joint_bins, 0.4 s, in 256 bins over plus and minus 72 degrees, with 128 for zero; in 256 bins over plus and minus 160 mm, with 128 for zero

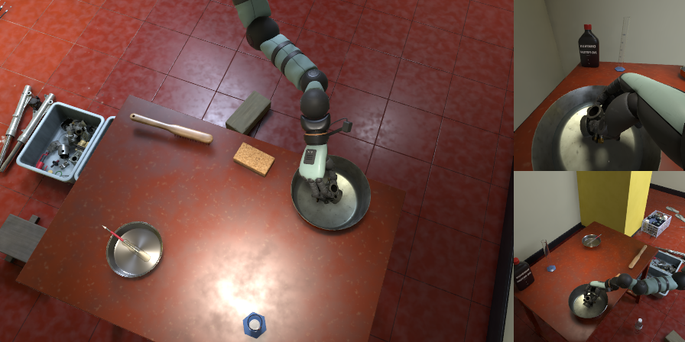R joints -54 36 72 36 -51 34, 510 538 88, 16 58 -80, 98 -15 9, 21, tips 15 26 124, 22 62 125, 5 63 125, -12 42 56, -28 40 51. Torso joints 153. Base. Camera 926 473 1087, -36 -13 -92, -35 93 1

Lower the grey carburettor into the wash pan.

129 127 125 124 132 132 18 128 128 128 128 128 128 128 128 128 128 128 128 128 128 128 128 128 128 128
